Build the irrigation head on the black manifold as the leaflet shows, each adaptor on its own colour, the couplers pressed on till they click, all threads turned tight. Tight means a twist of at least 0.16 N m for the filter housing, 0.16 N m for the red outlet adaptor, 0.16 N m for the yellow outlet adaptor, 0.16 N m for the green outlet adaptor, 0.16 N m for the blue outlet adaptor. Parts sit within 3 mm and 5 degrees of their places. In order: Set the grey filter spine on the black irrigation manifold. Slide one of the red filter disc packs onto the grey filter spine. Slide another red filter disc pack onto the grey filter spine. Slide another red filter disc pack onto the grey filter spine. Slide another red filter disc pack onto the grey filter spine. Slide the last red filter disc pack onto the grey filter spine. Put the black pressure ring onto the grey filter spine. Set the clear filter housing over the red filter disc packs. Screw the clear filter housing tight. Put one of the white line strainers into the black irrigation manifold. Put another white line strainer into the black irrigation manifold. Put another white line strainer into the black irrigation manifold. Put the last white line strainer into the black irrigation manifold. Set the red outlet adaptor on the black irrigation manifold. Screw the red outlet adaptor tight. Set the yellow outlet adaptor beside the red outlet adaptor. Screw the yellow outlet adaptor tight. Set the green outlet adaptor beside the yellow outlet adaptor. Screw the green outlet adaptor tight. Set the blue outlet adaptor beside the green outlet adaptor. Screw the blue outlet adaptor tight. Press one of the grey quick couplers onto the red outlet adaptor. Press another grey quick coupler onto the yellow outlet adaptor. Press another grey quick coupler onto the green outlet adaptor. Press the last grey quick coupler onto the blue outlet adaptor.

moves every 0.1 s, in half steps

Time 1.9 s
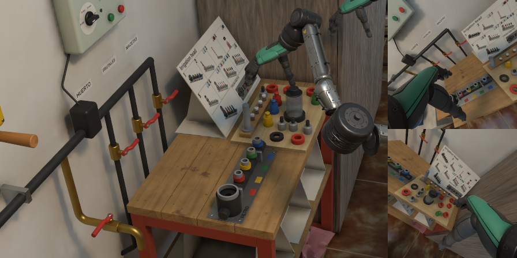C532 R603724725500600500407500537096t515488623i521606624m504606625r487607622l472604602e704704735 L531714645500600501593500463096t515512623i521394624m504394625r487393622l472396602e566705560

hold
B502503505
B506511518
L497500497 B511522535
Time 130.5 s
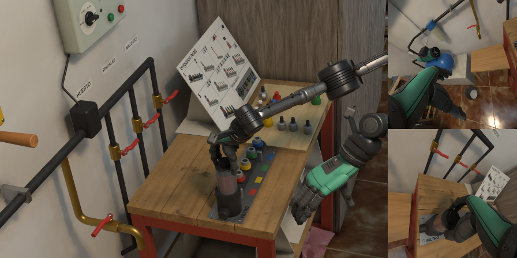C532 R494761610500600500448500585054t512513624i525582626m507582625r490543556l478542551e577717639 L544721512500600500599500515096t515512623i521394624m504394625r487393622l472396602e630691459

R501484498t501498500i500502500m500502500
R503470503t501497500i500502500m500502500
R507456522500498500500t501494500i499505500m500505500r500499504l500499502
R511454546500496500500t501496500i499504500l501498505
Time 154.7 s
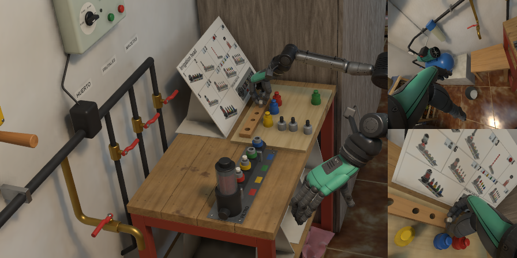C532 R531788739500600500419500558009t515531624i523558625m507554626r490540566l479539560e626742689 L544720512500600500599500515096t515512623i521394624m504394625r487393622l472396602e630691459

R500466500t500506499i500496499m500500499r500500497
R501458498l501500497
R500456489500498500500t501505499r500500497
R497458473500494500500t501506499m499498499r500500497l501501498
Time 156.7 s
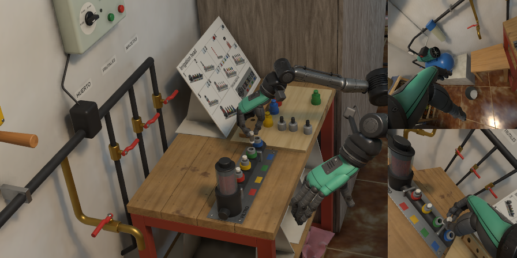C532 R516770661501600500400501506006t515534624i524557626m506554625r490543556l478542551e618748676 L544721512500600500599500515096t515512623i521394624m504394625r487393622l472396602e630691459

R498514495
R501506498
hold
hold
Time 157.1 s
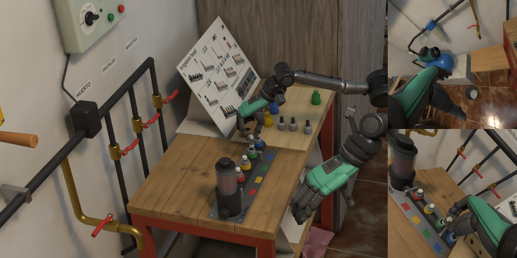C532 R516772660500600500400500506006t515534624i524557626m506554625r490543556l478542551e618749675 L544720512500600500599500515096t515512623i521394624m504394625r487393622l472396602e630691459

R498506499
R496512499
R496516499
R498516499i498492497m500499499
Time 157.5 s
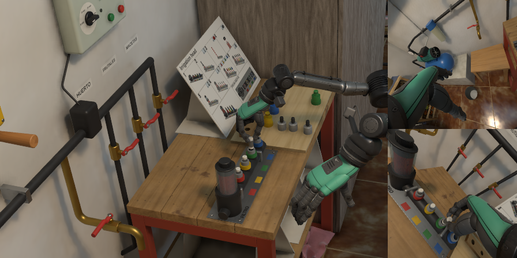C532 R515774660500600500400500506006t515534624i524557626m506554625r490543556l478542551e618749675 L544720512500600500599500515096t515512623i521394624m504394625r487393622l472396602e630691459

R500522500
R500526500
R500524500
R500520500
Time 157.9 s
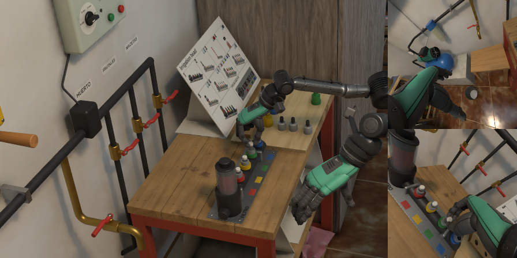C532 R515778660500600500400500505006t515534624i524557626m506554625r490543556l478542551e619750674 L544720512500600500599500515096t515512623i521394624m504394625r487393622l472396602e630691459

R500512500
hold
hold
R500498500t502506498i499495498m500499500
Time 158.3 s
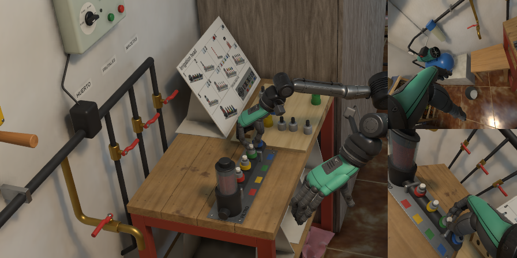C532 R515780660500600500400500505006t515534624i524557626m506554625r490543556l478542551e620750674 L544720512500600500599500515096t515512623i521394624m504394625r487393622l472396602e630691459

R500496500t501502499i500498499m500499500
Rt500499500i500501500m500501500
R500496500t500499500i500501500m500502500
R501486503t500498500i499502500m500503500
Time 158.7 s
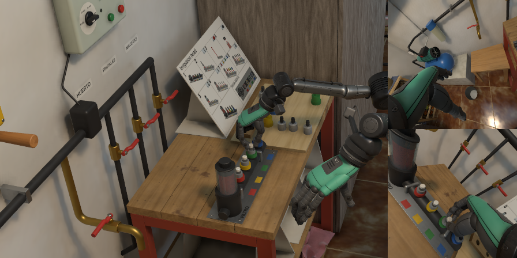C532 R515779660500600500400500505009t515533624i524559626m506555625r490543556l478542551e620750674 L544720512500600500599500515096t515512623i521394624m504394625r487393622l472396602e630691459

R503472510t500498500i500502500m500503500
R507468530500506500500t500495500i500507500m500507500r500499501l500499501
R514472558500512500500m500509500r500499502
R520482588500518500500t500498500r500498506l501498505
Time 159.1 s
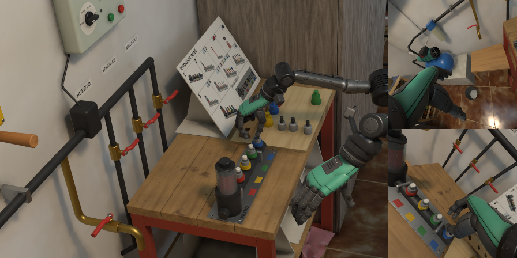C532 R517773668500600500401500511021t514528624i524565626m506563625r490542557l478541552e620749677 L544721512500600500599500515096t515512623i521394624m504394625r487393622l472396602e630691459

R524492608500520500500r500499504l501499504
R527500617500522500500l501498504
R526502619500524500500r501498503l501499503
R525504617500526500500r501498503
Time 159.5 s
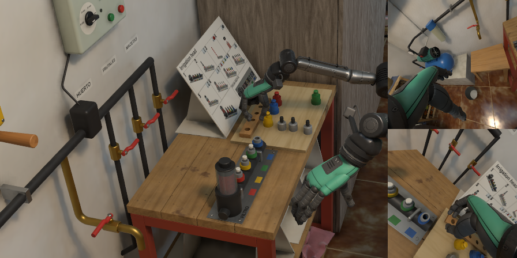C532 R523773692500600499404500527022t515528624i524566626m506565625r490540562l479538557e626747683 L544720512500600500599500515096t515512623i521394624m504394625r487393622l472396602e630691459

R525506617500526500500r500499503
R527506617500524500500l500500502
R526504619500524500500r500501501
R526504619503524499500r500501501
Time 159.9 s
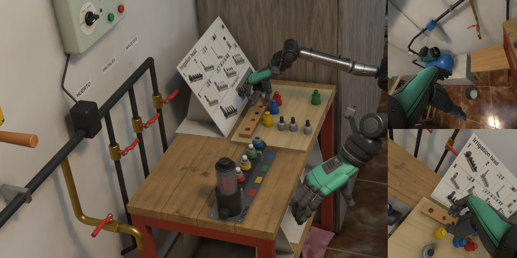C532 R528774717500600499410500544022t515528624i524566626m506565625r490540565l479538559e630744688 L544720512500600500599500515096t515512623i521394624m504394625r487393622l472396602e630691459

R527504617503524499500r500501501l500501501
R526504615502524501500r500500501
R524506612500524500500
R521508598500522500500
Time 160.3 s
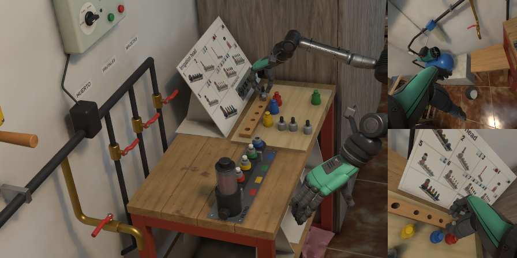C532 R533776740500600499419501558022t515528624i524566626m506565625r490540566l478539560e629740692 L544720512500600500599500515096t515512623i521394624m504394625r487393622l472396602e630691459

R517512578502518501500
R511516548502510501500
R506520525
R503514510502502501500
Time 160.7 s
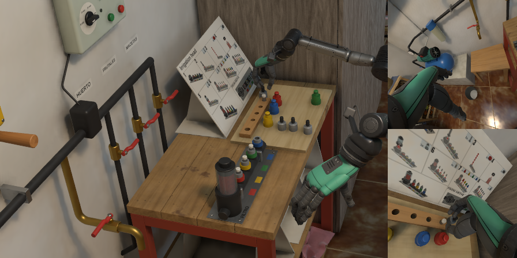C532 R535779749500600499422500563022t515528624i524566626m506565625r490540566l478539560e627738693 L544720512500600500599500515096t515512623i521394624m504394625r487393622l472396602e630691459

hold
hold
hold
R498522499
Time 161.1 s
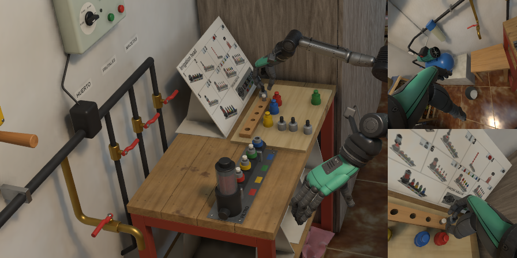C532 R535780749499600500423499564022t515528624i524566626m506565625r490540566l478539560e628738693 L544720512500600500599500515096t515512623i521394624m504394625r487393622l472396602e630691459

R496542499
R496544499
R498530499
R500516500500500500500
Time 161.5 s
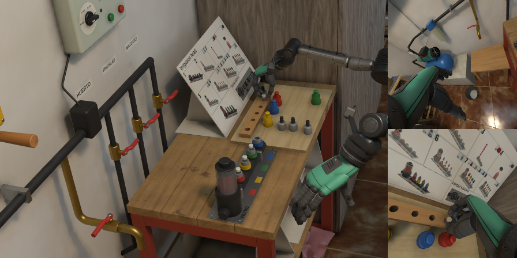C532 R535788749500600500423500564022t515528624i524566626m506565625r490540566l478539560e627739692 L544720512500600500599500515096t515512623i521394624m504394625r487393622l472396602e630691459

hold
hold
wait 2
R500500500t500505500i500493499m500496500
hold
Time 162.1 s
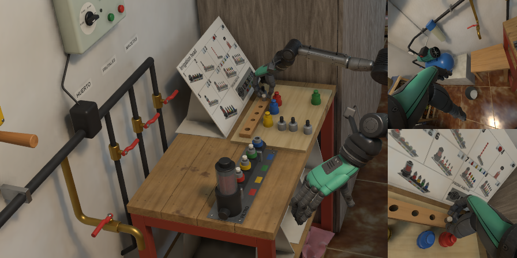C532 R535788749500600500423500564017t515531624i524562625m506564625r490540566l478539560e626740691 L544720512500600500599500515096t515512623i521394624m504394625r487393622l472396602e630691459

Ri500494500m500496500
R500500500t500504500i500496500m500495500
Rt500504500i500496500
Rt500504500i500494500m500495500
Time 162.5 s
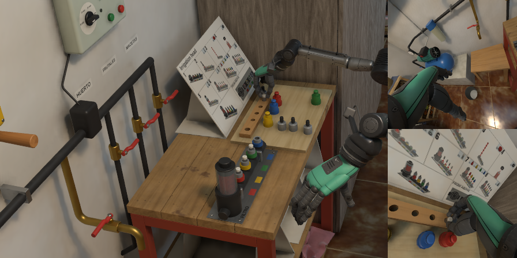C532 R535788749500600500423500564009t514534625i524558626m506558625r490540566l478539560e626740691 L544720512500600500599500515096t515512623i521394624m504394625r487393622l472396602e630691459

R500500500t500499500i499500500m500495500
R500498500t501502500i499498500m500499500
R500492500t501507498i499497499m500499499l501500499
R500480500t501510497i499495498r500500497l501500497
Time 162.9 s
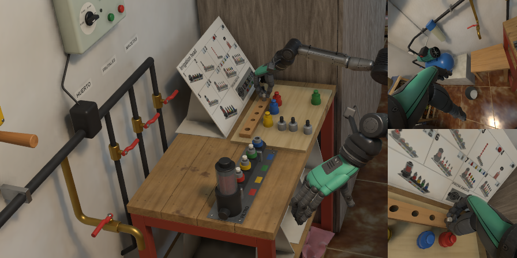C532 R535787749500600500423500563008t515534625i524557626m506557625r490540566l479539559e626740691 L544720512500600500599500515096t515512623i521394624m504394625r487393622l472396602e630691459

R502466501
R501458498i499494498m500497499r500500497
R499454485500498500500t501507498m500496498r500500497l500500498
R495454466500494500500r500500497l500500498
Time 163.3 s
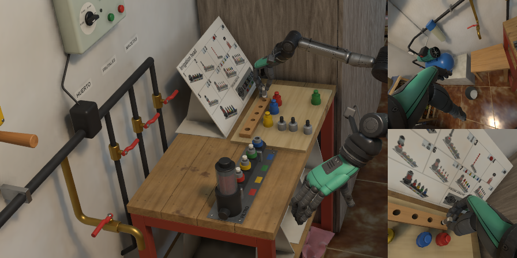C532 R535778747500600500422499563007t515535624i524557626m506557625r490540562l479539556e627739693 L544720512500600500599500515096t515512623i521394624m504394625r487393622l472396602e630691459

R490462437500488500500t501508498l500500498
R485472408498482499500t501509498r500501498l500501498
R482480388499478497500t501510497r500501498l500501498
R479484378501476498500i498494498m500496498r500501498l500501498
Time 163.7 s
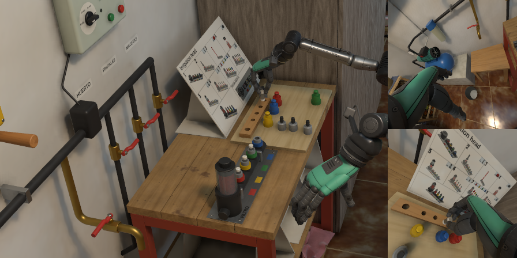C532 R531773728500600501415500552006t514535624i524557626m506557625r491541559l479540554e630741691 L544720512500600500599500515096t515512623i521394624m504394625r487393622l472396602e630691459

R478484374500474500500r499501498l500501498
R481486373498474499500r499501498l500501498
R480484374498474499500
R478484376498474499500
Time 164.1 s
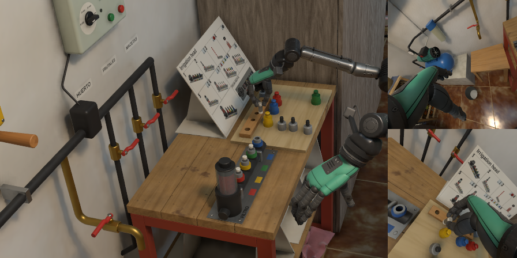C532 R527770702500600501407500536006t514535624i524557626m507557625r490541557l478542552e630745687 L544720512500600500599500515096t515512623i521394624m504394625r487393622l472396602e630691459

R478486376498474499500m499496499r500501499
R481490379500476500500
R484496395500478500500
R487504417498482499500
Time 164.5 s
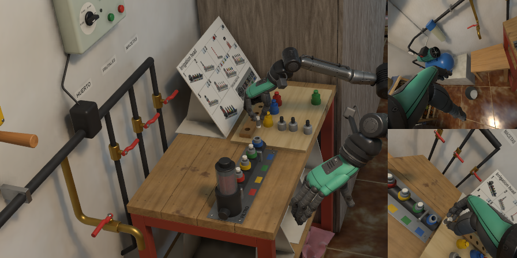C532 R523768679500600501402500520006t514536624i524557626m506557625r490542556l478542551e626747682 L544720512500600500599500515096t515512623i521394624m504394625r487393622l472396602e630691459

R492514451498490499500
R496520475
R499516491499498502500
hold
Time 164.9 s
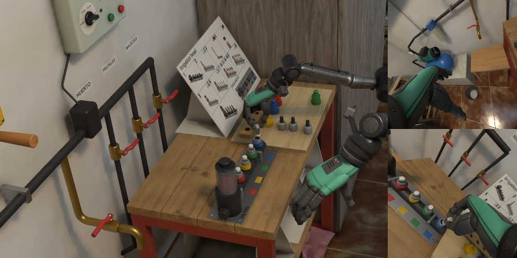C532 R522771674500600500401500517006t514536624i524557626m506557625r490542556l478542551e625748680 L544720512500600500599500515096t515512623i521394624m504394625r487393622l472396602e630691459

hold
hold
R496504499
R494510498
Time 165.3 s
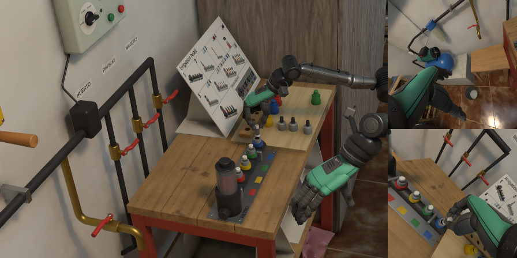C532 R522772674500600500401500517006t514536624i524557626m506557625r490542556l478542551e626749680 L544720512500600500599500515096t515512623i521394624m504394625r487393622l472396602e630691459

R494514498
R497516501
R499520502
R500524500
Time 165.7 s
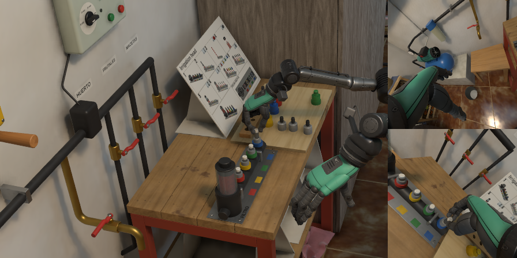C532 R521776674500600500401500517006t514536624i524557626m506557625r490542556l478542551e626749679 L544720512500600500599500515096t515512623i521394624m504394625r487393622l472396602e630691459

R500522500
R500518500
R500512500
R500508500
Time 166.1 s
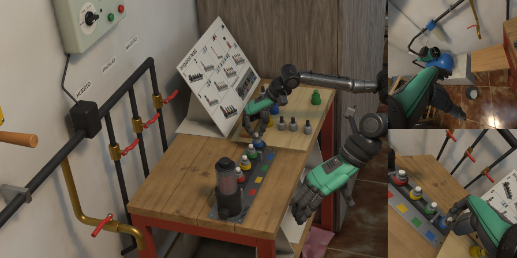C532 R521779674500600500401500517006t514536624i524557626m506557625r490542556l478542551e627750679 L544720512500600500599500515096t515512623i521394624m504394625r487393622l472396602e630691459

hold
hold
hold
R501498498t500505499i500497499m500498499
R500496500t500499500i500499500m500499500
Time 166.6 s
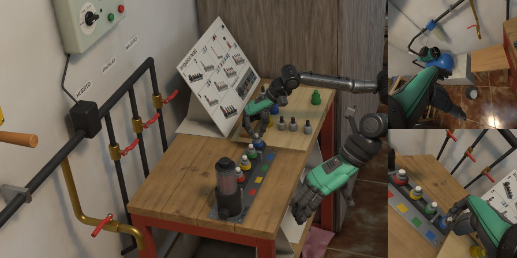C532 R521779674500600500401500517007t514535625i524557626m506557625r490542556l478542551e627750678 L544720512500600500599500515096t515512623i521394624m504394625r487393622l472396602e630691459

Ri500501500m500501500
R500496500t500499500i499502500m500502500
R502486501t500499500i499503500m500503500
R504474508500502500500t500498500i500503500m500503500
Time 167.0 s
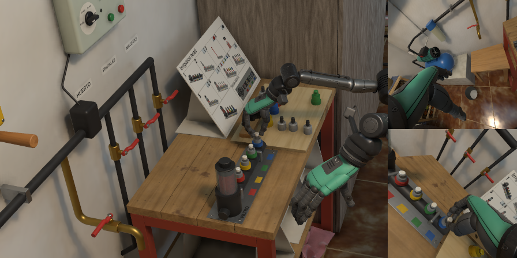C532 R521778674500600500401500517011t514533625i523560626m506559626r490542556l478542551e627750679 L544720512500600500599500515096t515512623i521394624m504394625r487393622l472396602e630691459

R509468529500512500500t501492500i500509500m500508500r500500503l500499501
R520470553498524499500t501487500i500513500m500513500r500499504l501497503
R529480582498536499500m500512500r500497505l501498505
R537492602499546497500r500499505l500499503
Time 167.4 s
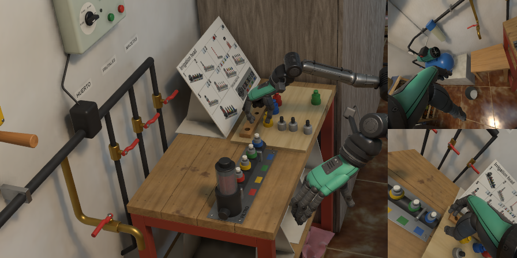C532 R526772687500600499407500536036t515521625i524572626m506572626r490540561l479539555e629749681 L544720512500600500599500515096t515512623i521394624m504394625r487393622l472396602e630691459

R538498611501552498500r500500504l500500502
R540502611500552500500i500501499r500501503l500500502
R540504611500552500500r500500502l501499502
R540506611501552498500r500500502l501500502
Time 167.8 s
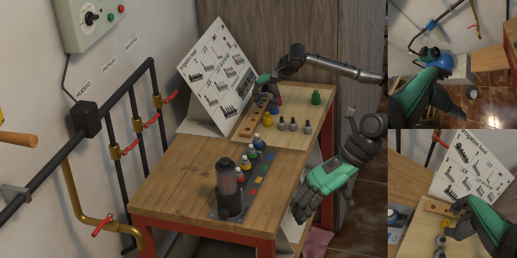C532 R534773710500600499426500567039t515520625i524573625m506574626r490540565l479539558e633749682 L544720512500600500599500515096t515512623i521394624m504394625r487393622l472396602e630691459

R538504611501552498500l501500502
R537504612500552500500t500501500r500500501
R537506612500552500500l500500501
R536508608501552498500
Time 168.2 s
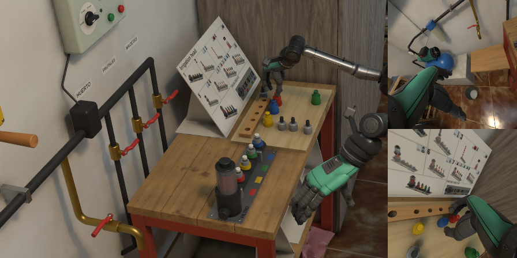C532 R542774733500600499456501590038t515520625i524574625m506574626r490540566l479539559e631747684 L544720512500600500599500515096t515512623i521394624m504394625r487393622l472396602e630691459

R534510592501544498500
R525510574500536500500
R515516548500524500500
R509518524503512499500
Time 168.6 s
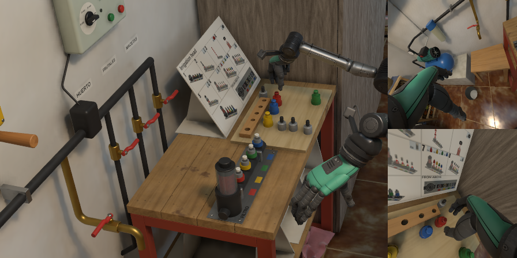C532 R547777746500600499477501597038t515521625i524574625m506574626r490540566l479539559e628745686 L544720512500600500599500515096t515512623i521394624m504394625r487393622l472396602e630691459

R504514508
hold
R500500500
hold
R500502500
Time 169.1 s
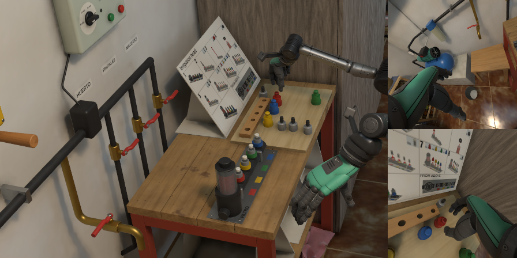C532 R547778746500600500477500597038t515521625i524574625m506574626r490540566l479539559e628745685 L544720512500600500599500515096t515512623i521394624m504394625r487393622l472396602e630691459

R496516501
R494532500
R494544498
R499550497
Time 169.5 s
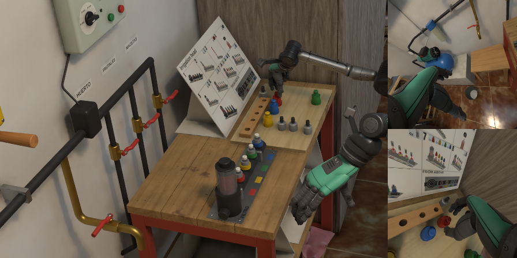C532 R546785746501600500477500597038t515521625i524574625m506574626r490540566l479539559e627746684 L544720512500600500599500515096t515512623i521394624m504394625r487393622l472396602e630691459

R500540500
R500524500499500502500
R500512500
hold
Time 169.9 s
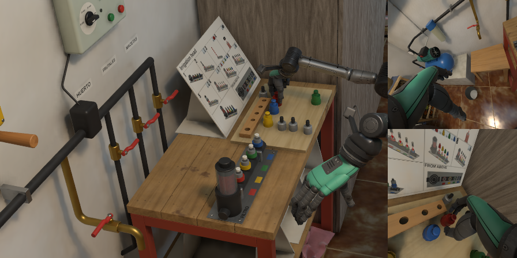C532 R546790746500600500477500597038t515521625i524574625m506574626r490540566l479539559e627747683 L544720512500600500599500515096t515512623i521394624m504394625r487393622l472396602e630691459

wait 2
Rt500507500i500495500m500494500
R500500500t500512500i500489500m500488500
Rt500511500i500489500m500488500
Rt500505500i500495500m500494500
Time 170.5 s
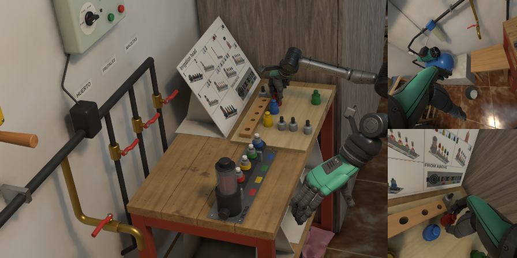C532 R546790746500600500477500597024t515527625i524567626m506566626r490540566l479539559e627747683 L544720512500600500599500515096t515512623i521394624m504394625r487393622l472396602e630691459

Rt501506498i500499499m500498498
R500502500t501514495i499496498m500496497r500500498l500501498
Rt502521493i499492498m500492496r500500497l501500497
R500498500t502521493i498490497m500490496l501500497
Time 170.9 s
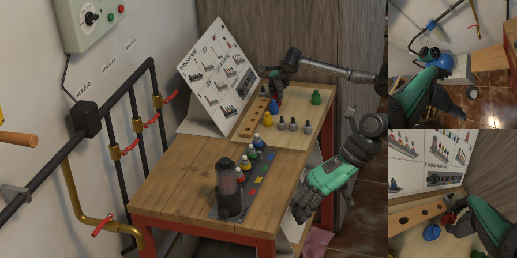C532 R546790746500600500477500597022t515529624i524567625m506566625r490540564l479539558e627747683 L544720512500600500599500515096t515512623i521394624m504394625r487393622l472396602e630691459

R500488500r500500497l501501497
R500478500r500500497l501500498e503494510
R501462498l500500498
R500450494500498500500r500500497l500500498
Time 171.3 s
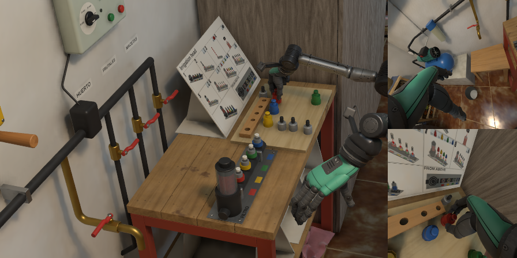C532 R546786746500600500477500597022t515529624i523566625m506565625r490540561l479539555e628746684 L544720512500600500599500515096t515512623i521394624m504394625r487393622l472396602e630691459

R496438482500488500500
R488436466500474500500
R480446447501458498500r500501497l500501498
R477460433501448498500
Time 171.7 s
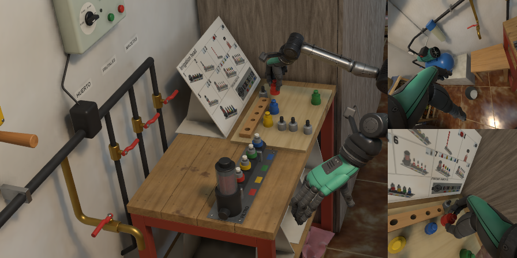C532 R544774740500600500461500592022t515529624i523566625m506565625r490541558l479540553e630746686 L544720512500600500599500515096t515512623i521394624m504394625r487393622l472396602e630691459

R473476425500444500500
R472486422499442502500
R471492420499442502500t501519494r499501499l500501499
R471492420500442500500
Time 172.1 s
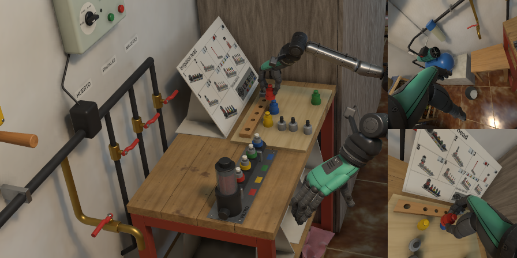C532 R538770724500600500428500569022t515529624i523566625m506565625r490541557l478541551e634746686 L544720512500600500599500515096t515512623i521394624m504394625r487393622l472396602e630691459

R470494422500442500500
R470494422500442500500
R471494420499442502500
R471494420499442502500
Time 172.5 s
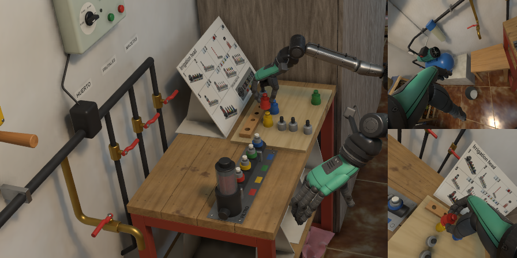C532 R532769707501600500406501534022t515529624i523566625m506565625r490542556l478542551e634745687 L544720512500600500599500515096t515512623i521394624m504394625r487393622l472396602e630691459

R470494422499442502500
R470494422499442502500
R470494422500442500500
R470494422500442500500
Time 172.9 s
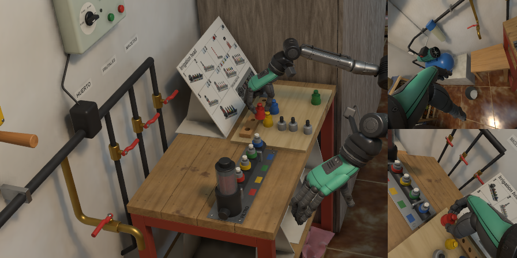C532 R526768691501600500400501493022t515529624i523566625m506565625r490542556l478542551e629743689 L544720512500600500599500515096t515512623i521394624m504394625r487393622l472396602e630691459

R470494422499442502500
R471494420499442502500
R469494419499442502500
R468494421500442500500
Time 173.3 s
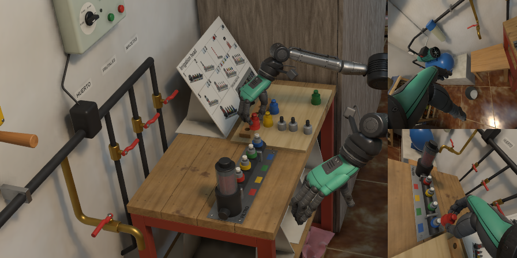C532 R520767675500600500412500453022t515529624i523566625m506565625r490542556l478542551e619741687 L544720512500600500599500515096t515512623i521394624m504394625r487393622l472396602e630691459

R470494422500444500500
R471494420500444500500
R471494420499444502500
R470492422499442502500
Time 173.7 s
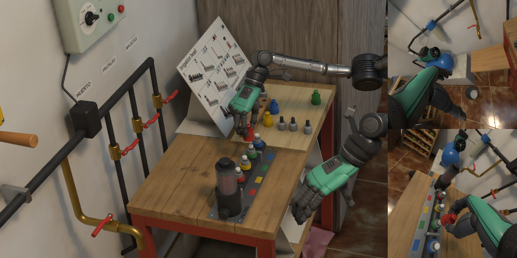C532 R513766658500600500438500422022t515529624i523566625m506565625r490542556l478542551e606737681 L544720512500600500599500515096t515512623i521394624m504394625r487393622l472396602e630691459

R470494422502442501500
R471494420502444501500
R471498420500444500500
R471500424500446500500
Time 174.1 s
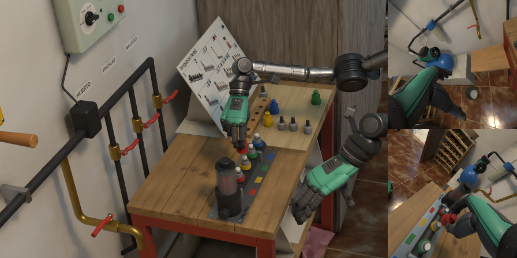C532 R507766642501600500475500403022t515529624i523566625m506565625r490542556l478542551e591729671 L544720512500600500599500515096t515512623i521394624m504394625r487393622l472396602e630691459

R476506436501452503500
R481512451501462503500
R491516471500478500500
R496516488
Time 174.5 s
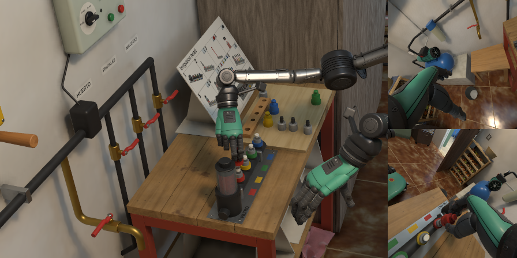C532 R503768632500600500501500400022t515529624i523566625m506565625r490542556l478542551e581720660 L544721512500600500599500515096t515512623i521394624m504394625r487393622l472396602e630691459

R500512500
hold
hold
hold
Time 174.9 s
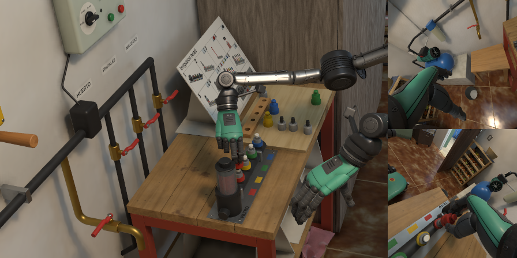C532 R503769631501600500502500400022t515529624i523566625m506565625r490542556l478542551e581720659 L544720512500600500599500515096t515512623i521394624m504394625r487393622l472396602e630691459

R499506502
R499514504
R499516504
R499516502
